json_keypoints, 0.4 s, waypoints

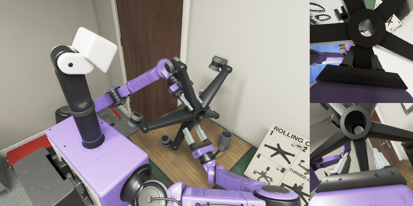R 447 -121 277, 37 84 40, 92 -25 -31, 68. L 461 -112 409, -8 -85 -52, 91 -27 30, 41. Base. Camera -94 -414 904, 57 55 -62, 68 -74 -3
{"right": {"points": [403.5, -222.1, 229.1, 406.9, -110.1, 290.7, 487.9, -132.3, 263.2]}, "left": {"points": [470.4, -9.9, 471.4, 488.8, -120.3, 418.6, 433.3, -104.1, 400.1]}, "base": [0.0, 0.0, 0.000]}

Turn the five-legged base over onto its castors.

{"right": {"points": [429.1, -160.5, 258.0, 432.6, -48.0, 318.7, 513.6, -70.4, 291.2]}, "left": {"points": [467.9, -8.9, 476.2, 482.5, -117.5, 421.2, 436.4, -103.8, 405.2]}}
